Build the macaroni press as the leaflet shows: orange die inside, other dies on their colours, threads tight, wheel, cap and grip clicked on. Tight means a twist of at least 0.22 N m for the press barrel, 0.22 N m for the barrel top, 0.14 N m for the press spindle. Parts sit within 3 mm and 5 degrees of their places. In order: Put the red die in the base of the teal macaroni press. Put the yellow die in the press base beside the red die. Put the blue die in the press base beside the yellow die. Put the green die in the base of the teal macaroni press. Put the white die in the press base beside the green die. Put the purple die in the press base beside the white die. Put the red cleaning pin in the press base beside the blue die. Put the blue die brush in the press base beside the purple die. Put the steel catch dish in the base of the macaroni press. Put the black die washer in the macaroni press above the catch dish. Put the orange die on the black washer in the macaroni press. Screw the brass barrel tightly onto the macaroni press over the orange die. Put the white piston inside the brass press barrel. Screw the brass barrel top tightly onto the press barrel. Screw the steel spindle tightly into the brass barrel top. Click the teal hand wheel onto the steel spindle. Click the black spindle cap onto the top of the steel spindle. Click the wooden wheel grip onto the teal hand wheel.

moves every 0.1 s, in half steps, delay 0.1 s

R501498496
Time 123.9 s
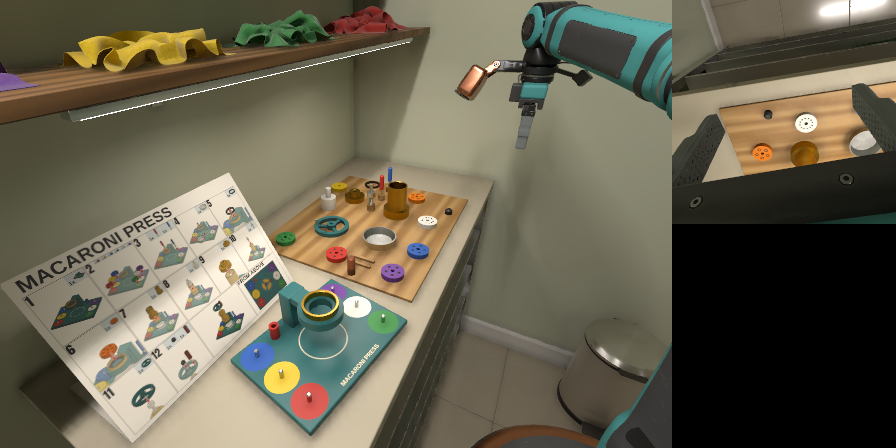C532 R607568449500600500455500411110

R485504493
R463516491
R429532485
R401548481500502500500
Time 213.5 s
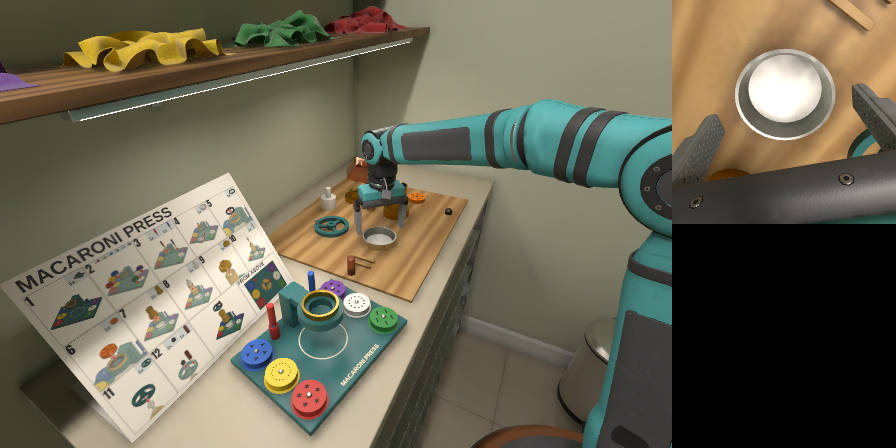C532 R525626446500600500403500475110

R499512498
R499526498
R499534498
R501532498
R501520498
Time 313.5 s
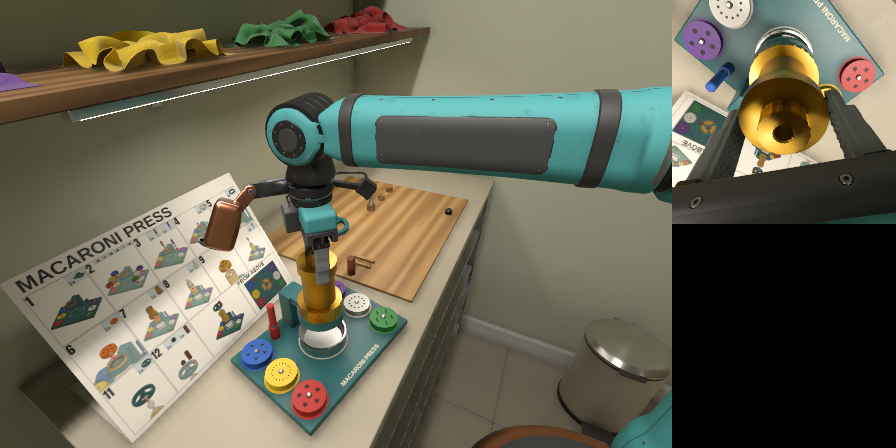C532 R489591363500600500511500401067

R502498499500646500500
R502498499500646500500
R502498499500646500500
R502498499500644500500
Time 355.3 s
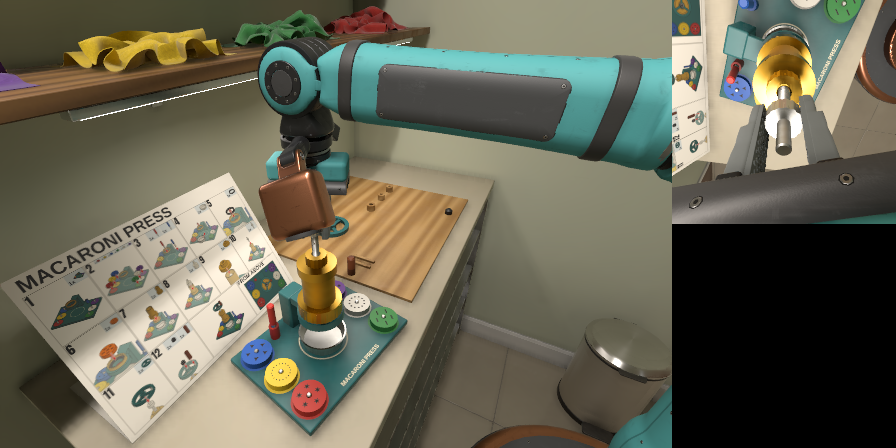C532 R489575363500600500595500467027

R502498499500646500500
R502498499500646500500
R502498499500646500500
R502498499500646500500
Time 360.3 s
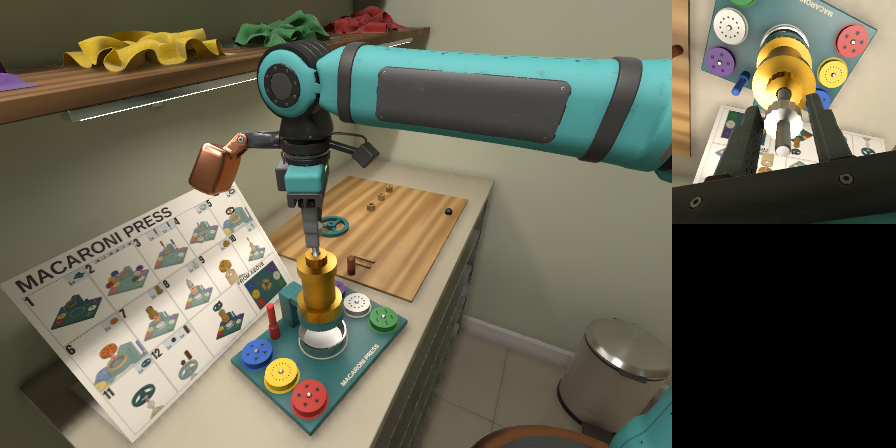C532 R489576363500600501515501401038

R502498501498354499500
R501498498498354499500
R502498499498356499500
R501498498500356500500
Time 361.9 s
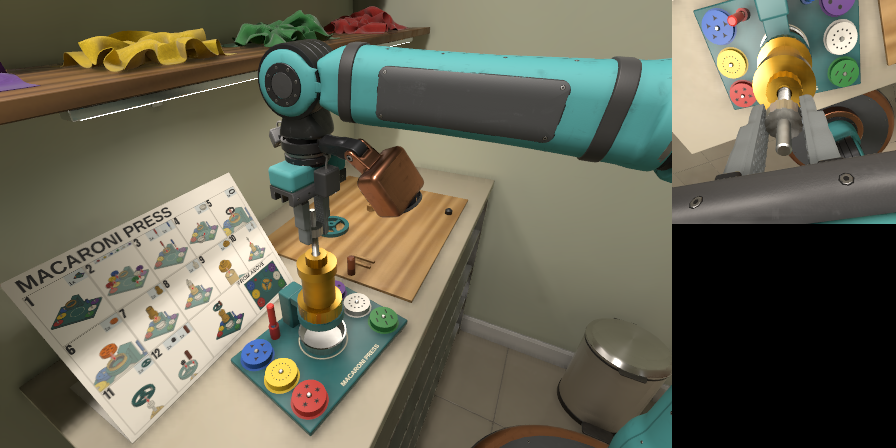C532 R489576363500600500565500576027

R502498499500524500500
R502498499500568500500
R502498499500610500500
R502498499500634500500
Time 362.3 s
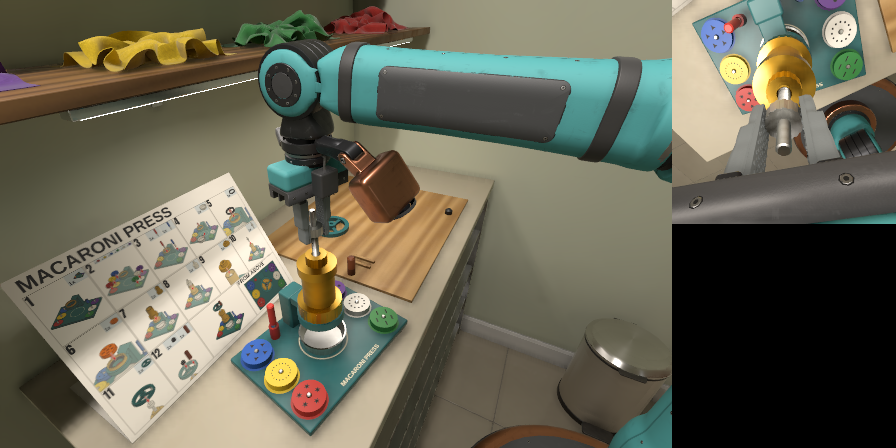C532 R489576363500600500584500555027

R502498499500642500500
R502498499500644500500
R502498499500646500500
R502498499500646500500
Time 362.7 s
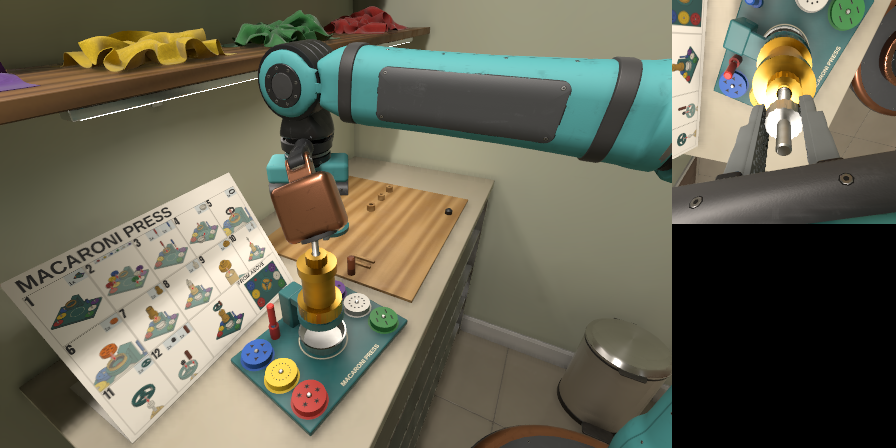C532 R489576363500600500597500477027

R502498499500646500500
R502498499500646500500
R502498499500646500500
R502498499500646500500
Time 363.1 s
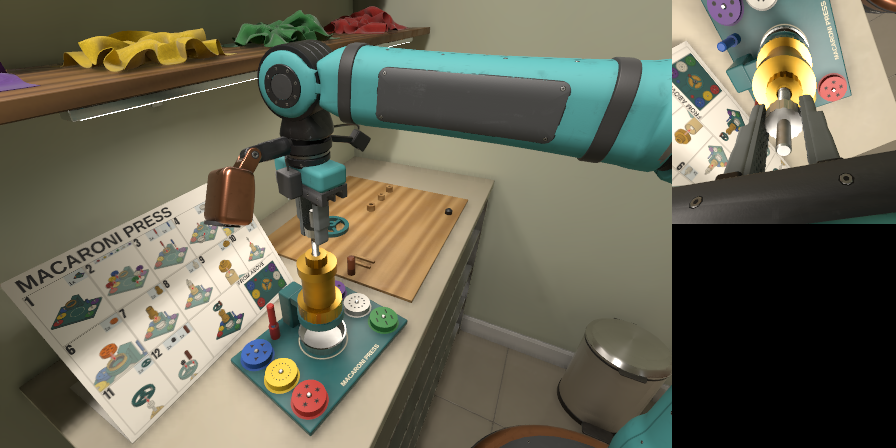C532 R489576363500600500549500413027

R502498499500646500500
R502498499500646500500
R502498499500646500500
R502498499500646500500
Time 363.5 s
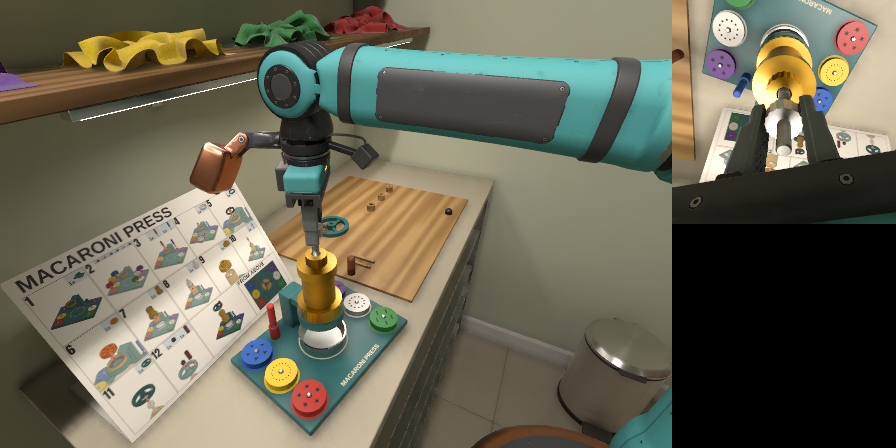C532 R489576363500600500470500405027

R502498499500646500500
R502498499500646500500
R502498499500644500500
R502498499500644500500
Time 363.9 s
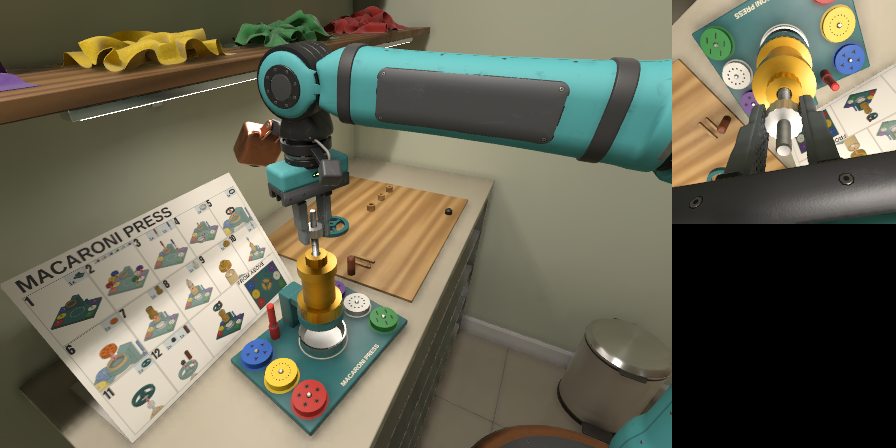C532 R489576363500600500410500457027

R502498499500646500500
R502498499500646500500
R502498499500646500500
R502498499500646500500
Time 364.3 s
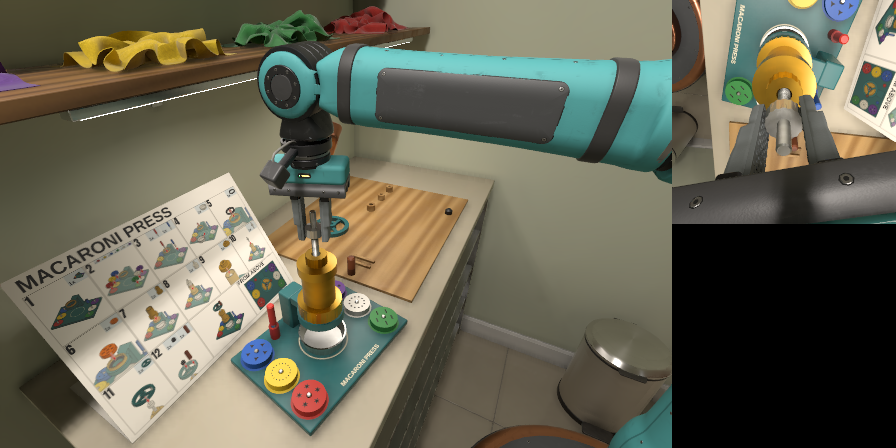C532 R489576363500600500407500537027

R502498499500646500500
R502498499500646500500
R502498499500646500500
R502498499500646500500
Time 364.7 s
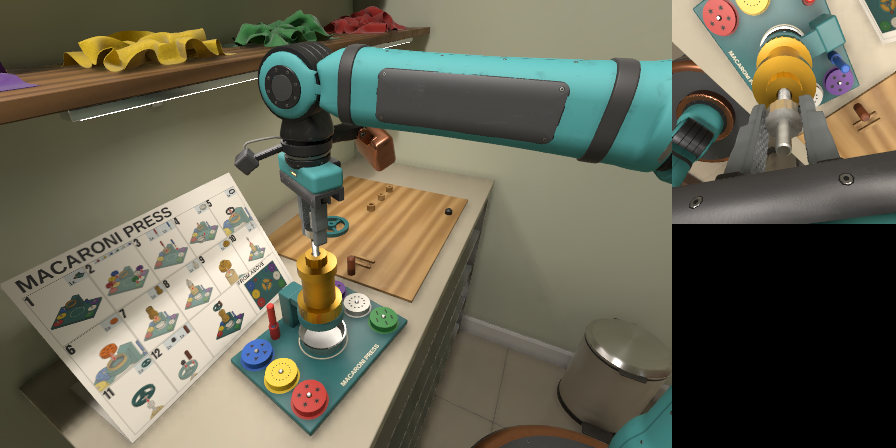C532 R489576363500600500464500593027

R502498499500620500500
R502498499500576500500
hold
hold
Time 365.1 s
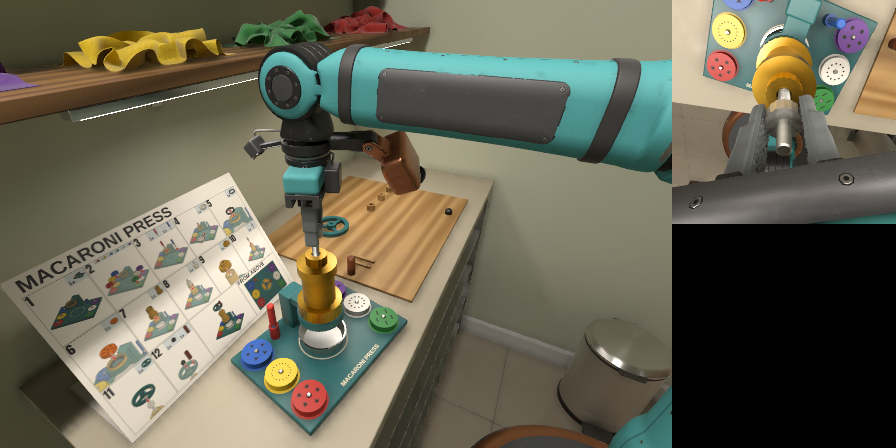C532 R489576363500600500517500599027

hold
hold
R502498499500500500511
hold
hold
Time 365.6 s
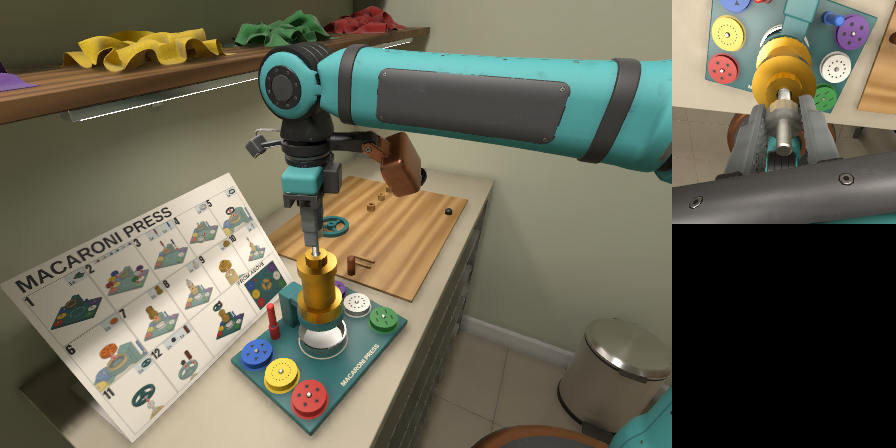C532 R489576363500600500518500598038

hold
R502498501500492500500
R502498501500454500500
R502498501500410500500
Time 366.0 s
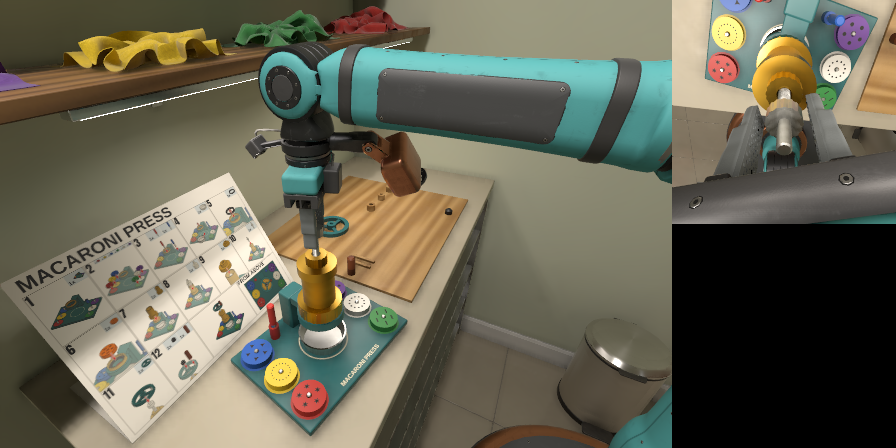C532 R489576363500600500512500599038

R502498499500374500500
R502498499502360501500
R502496499502356501500
R502496499502354501500
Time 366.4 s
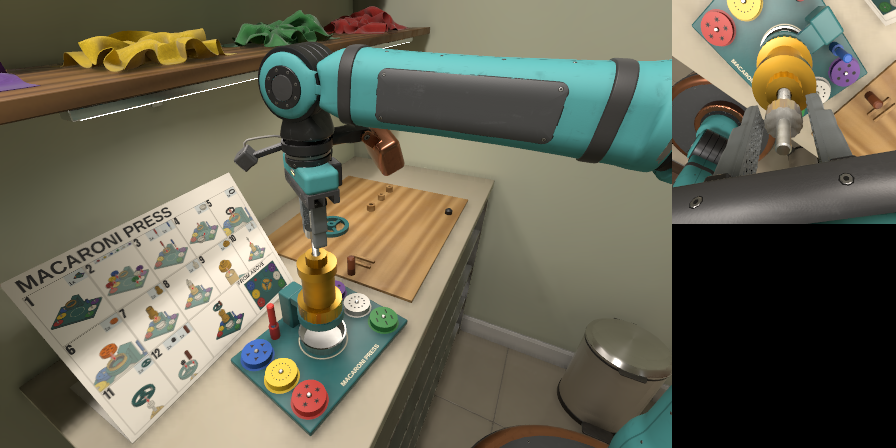C532 R489576363500600500443500582038

R501498498500354500500
R501498498500354500500
R502498499500354500500
R502498499501354502500
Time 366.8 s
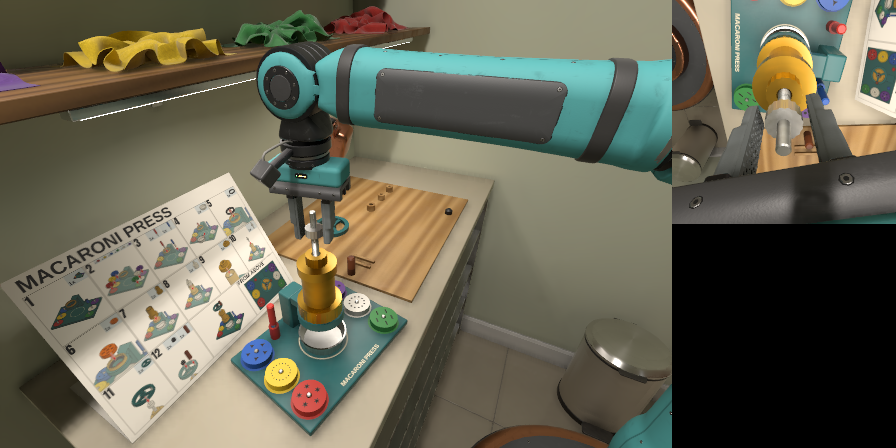C532 R489576363501600500403501523038

R502498501501354502500
R502498501499356502500
R502498501500356500500
R502498499500356500500
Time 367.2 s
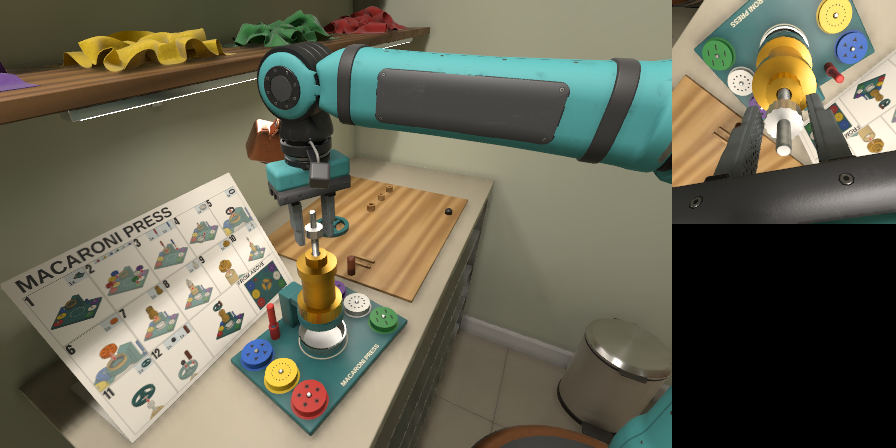C532 R489576363500600500423500437038

R502498499499354502500
R502498499499354502500
R502498501499354502500
R502498501500354500500
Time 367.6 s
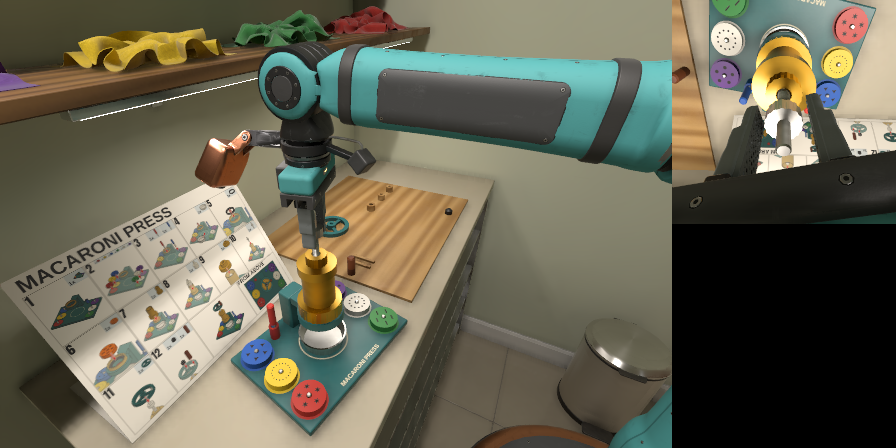C532 R489576363500600500484500401038

R502498499500354500500
R502498499500354500500
R502498499500354500500
R502498501500354500500
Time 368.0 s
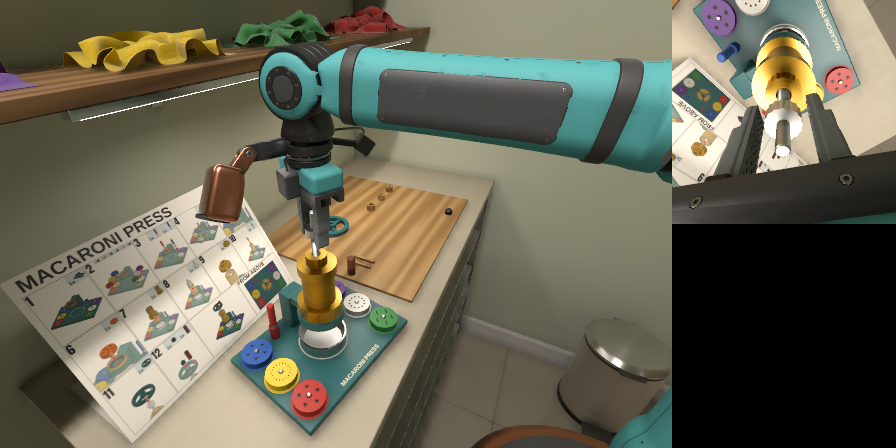C532 R489576363499600500569501428038

R502498501499356498500
R501498498499356498500
R501498498501356498500
R501498498500354500500
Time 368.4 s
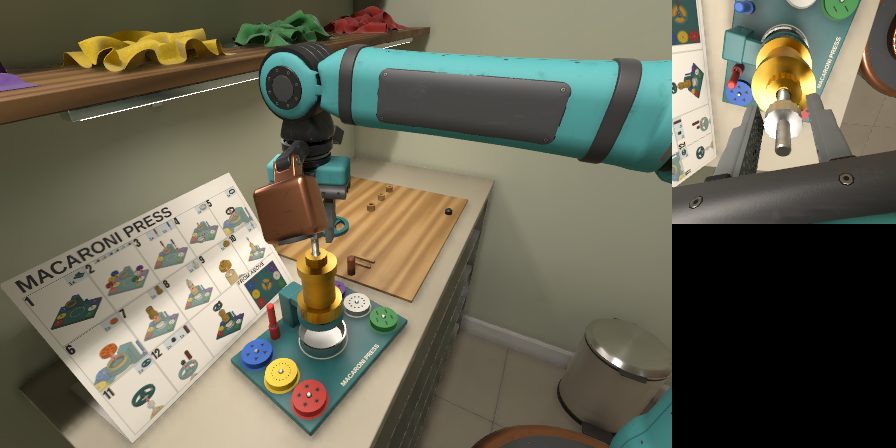C532 R489576363500600500600500501038

R502496499500354500500
R502496501500362500500
R502498501500400500500
R502498499501444498500
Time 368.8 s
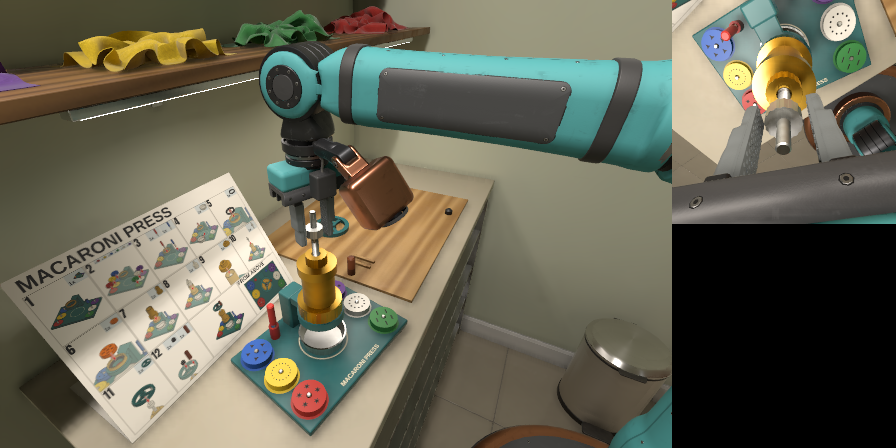C532 R489576363499600500571501570038

R502498499
R502498499501496498462
R502498499500500500500
hold
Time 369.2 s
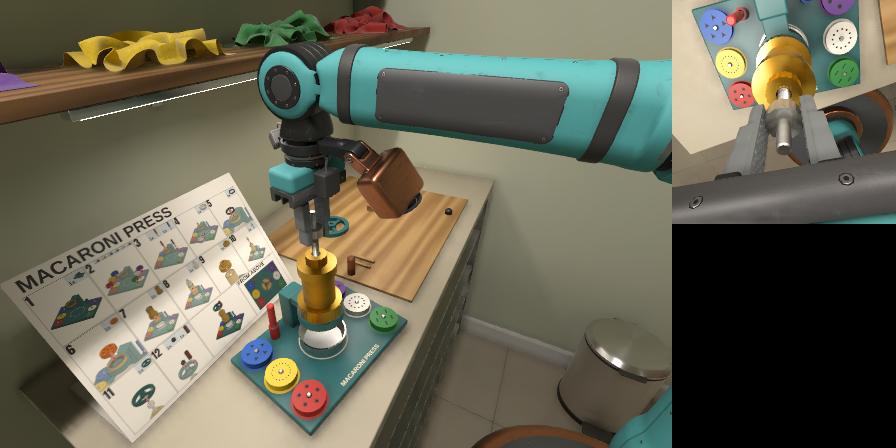C532 R489576363500600500564500577027

hold
R502498499500508500500
R502498499500546500500
R502498499500592500500
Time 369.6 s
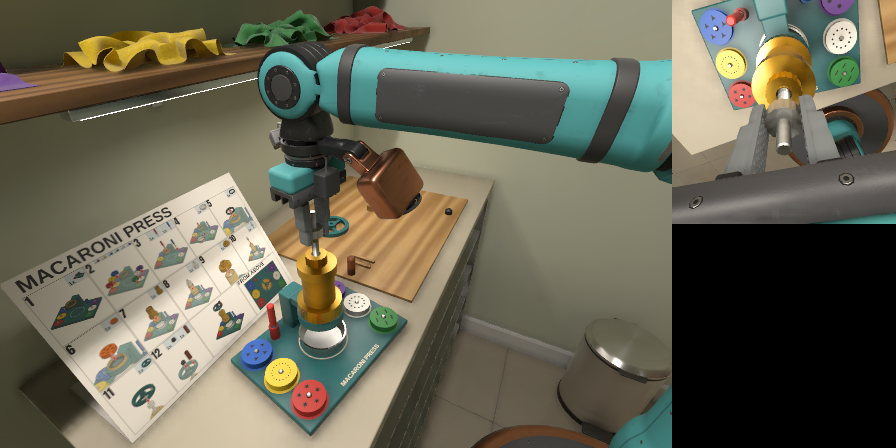C532 R489576363500600500569500573027

R502498499500626500500
R502498501500642500500
R502498501500646500500
R502498501500646500500
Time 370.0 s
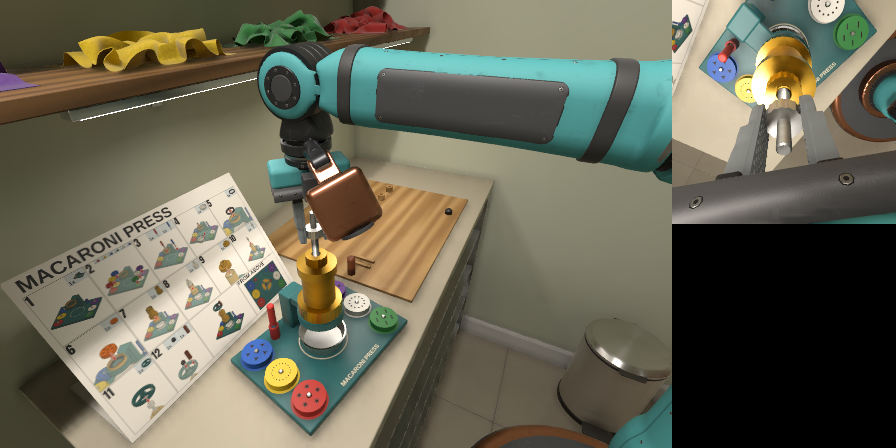C532 R489576363500600500600500507027

R502498499502646501500
R502498499502646501500
R502498499500646500500
R502498499500646500500
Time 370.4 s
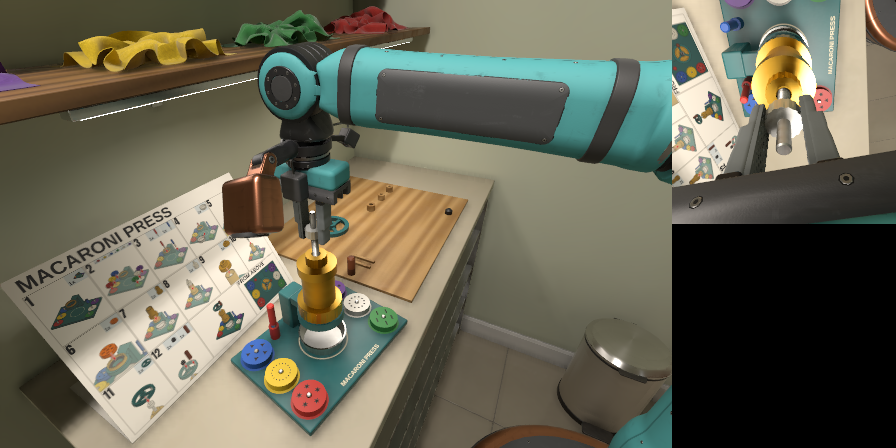C532 R489576363500600500573500431027

R502498499500648500500
R502498499500648500500
R502498499500648500500
R502498499500646500500
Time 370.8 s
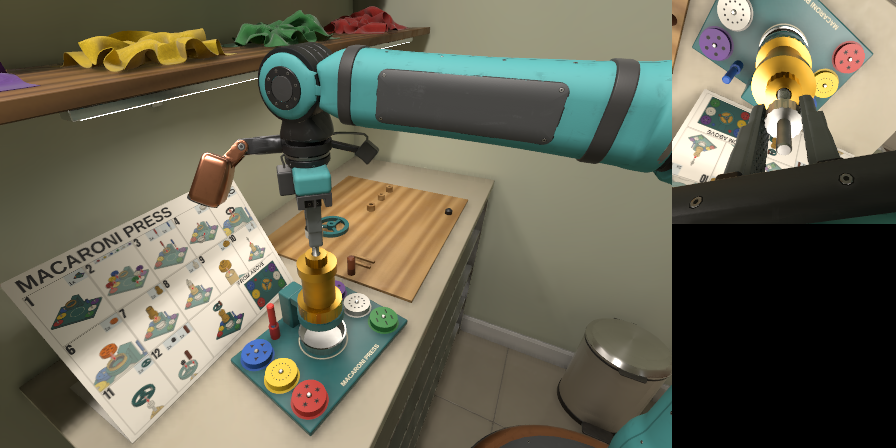C532 R489577363500600500498500400027

R502498499500646500500
R502498499500642500500
R502498499500624500500
R502498499500602500500
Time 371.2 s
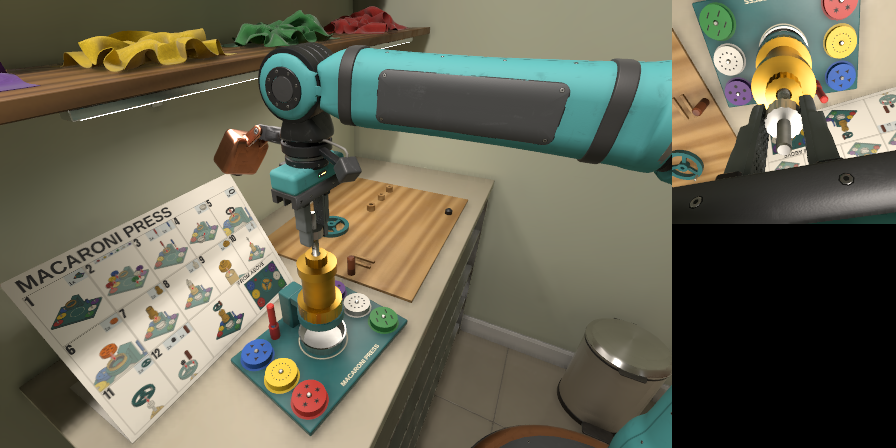C532 R489577363500600500427500431027

R502498499500584500500
R502498499500578500500
R502498499500576500500
R502498499500572500500
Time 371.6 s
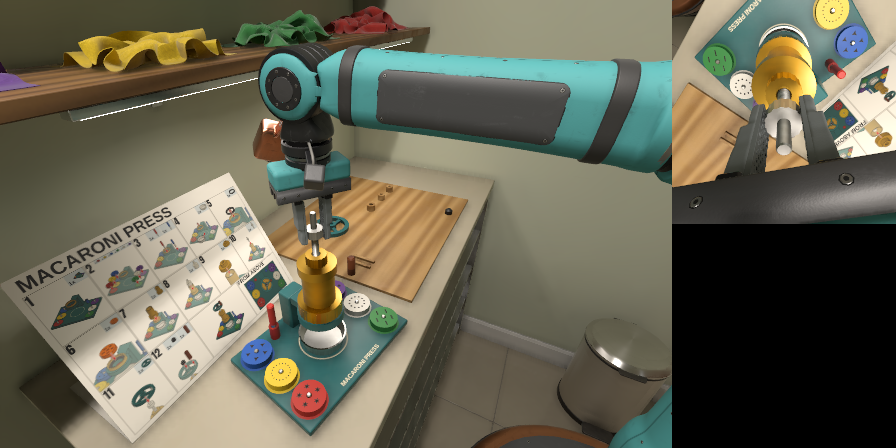C532 R489577363500600500404500471027

R502498499500552500500
hold
hold
hold
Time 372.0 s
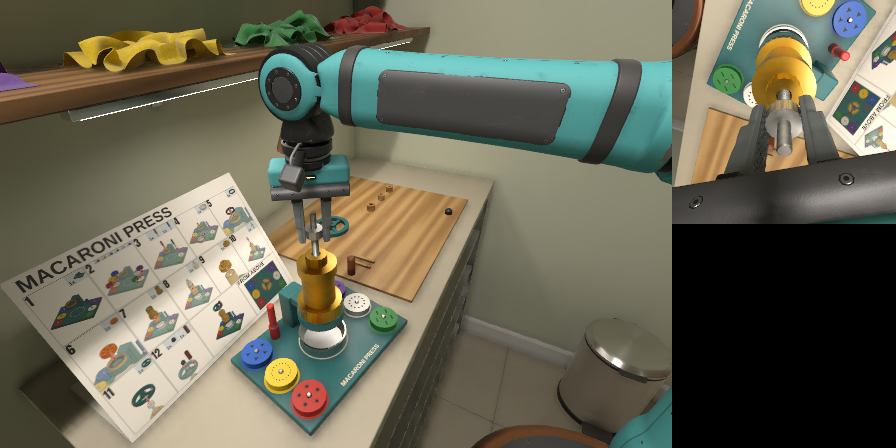C532 R489577363500600500400500492027

hold
R502498501500504500512
hold
hold
hold
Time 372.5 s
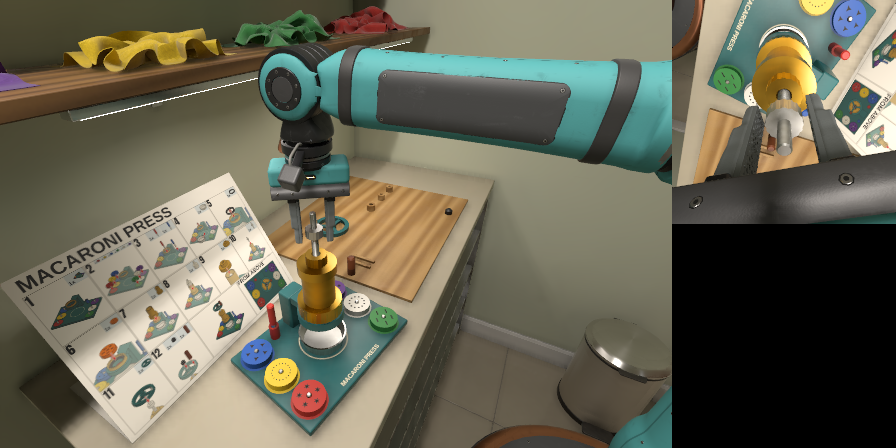C532 R489577363500600500400500493038

R502494499500500500500
R502470499
R504442499
R511418499500496500500
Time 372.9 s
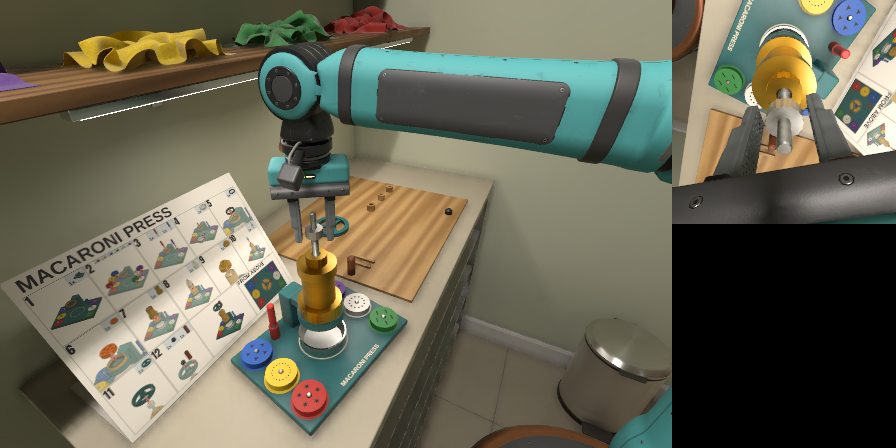C532 R489575363500600500400500494038

R523410499500492500500
R544426501500484500500
R568450504500476500500
R588486512500466500500
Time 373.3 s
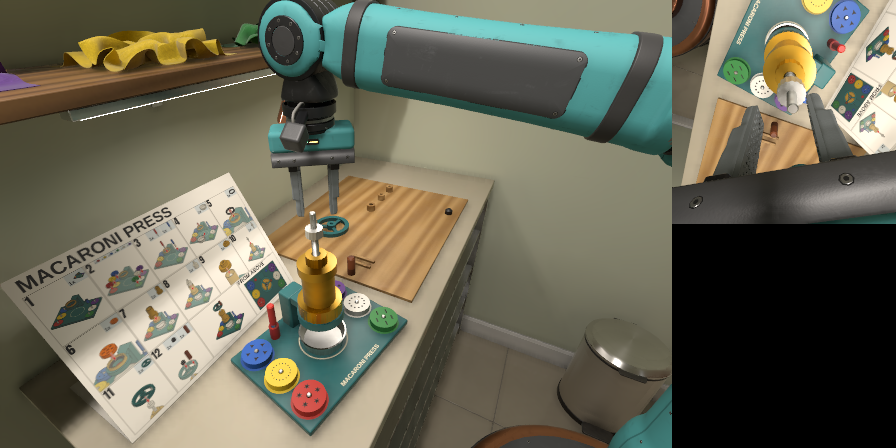C532 R493562363500600500401500488038

R601512520500458500500
R598538534500454500500
R590554546500452500506
R578566561501450498500
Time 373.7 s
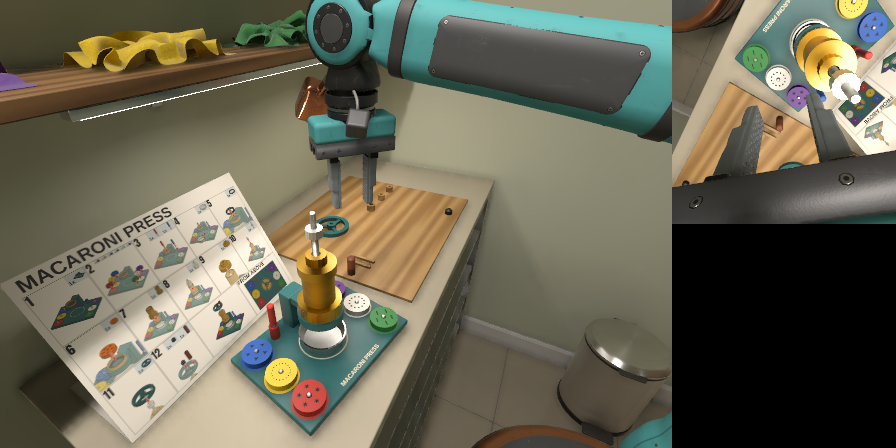C532 R506563366500600500405500469038

R563572574502450499500
R549576588502450501500
R535578598502450501500
R521578611500452500500
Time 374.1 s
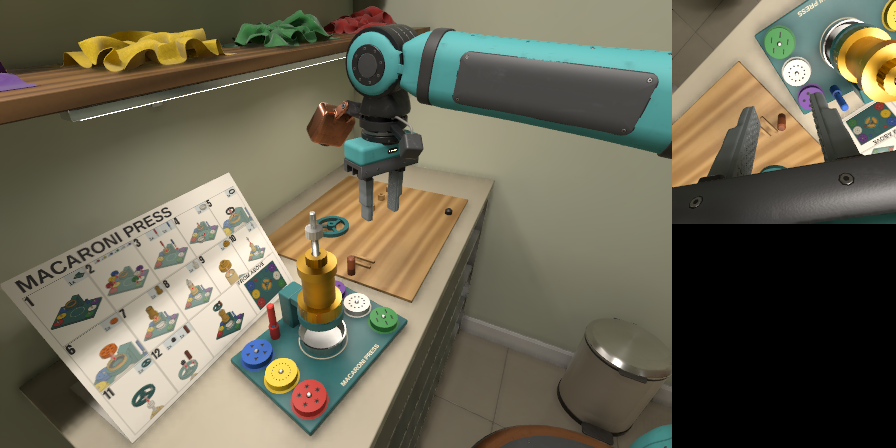C532 R518576379500600500419500441044

R508576617500454500500
R496574622502456501500
R485570625502458501500
R477566625502460499500
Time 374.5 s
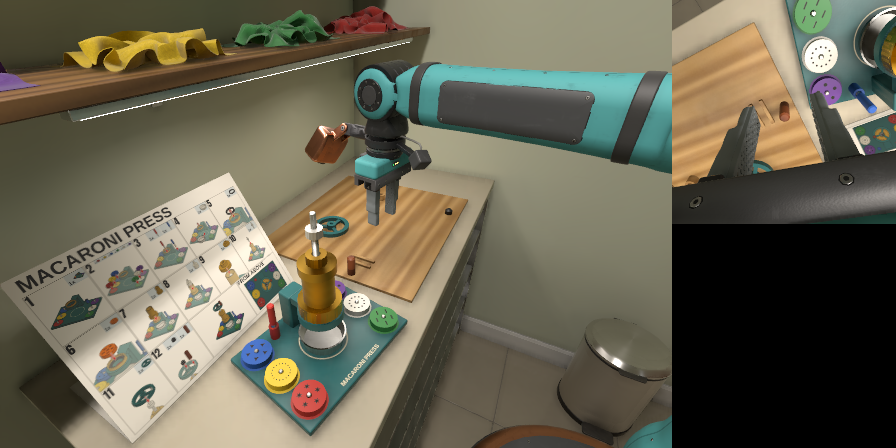C532 R519589398500600499437499422044

R468564626502464499500
R462560624502466501500
R458560625502468501500
R455556622502468501500
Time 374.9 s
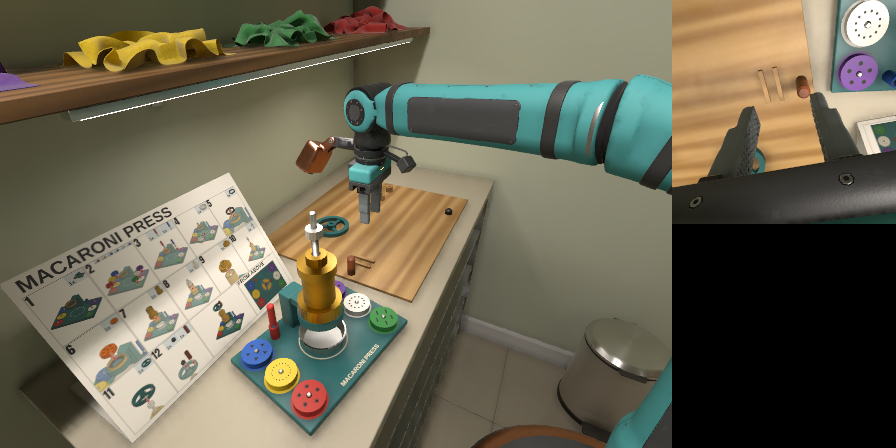C532 R514599419500600500455500411044

R452556623502470501500
R449556620500472500500
R445556619500472500500
R443556619500474500500
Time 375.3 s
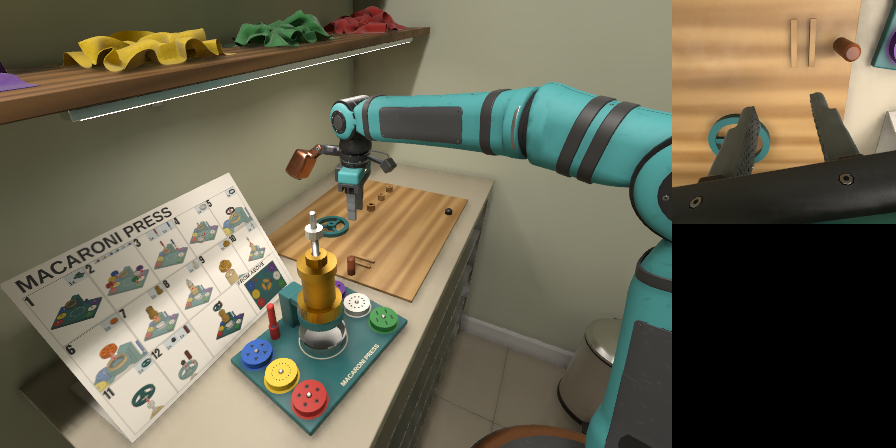C532 R506609439500600500471500404044

R442556616502474501500
R443558612502478501500
R446560601502480501500
R458554577502484501500
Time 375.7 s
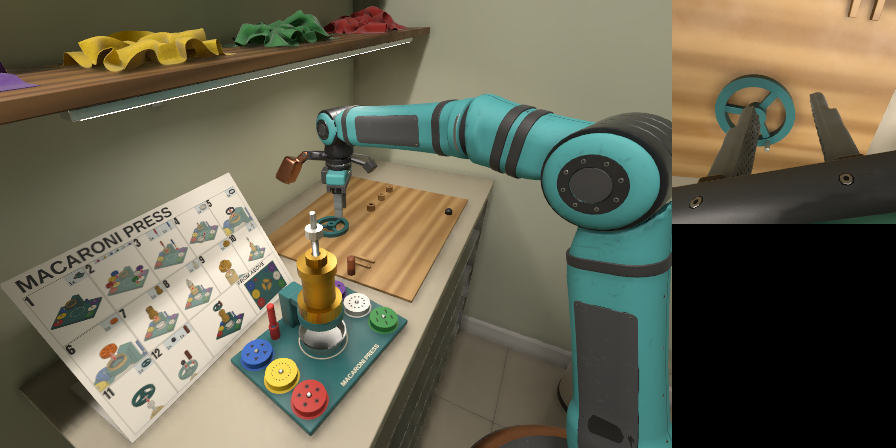C532 R496619458500600500485500401044

R472544552
R486526525502494501500
hold
hold
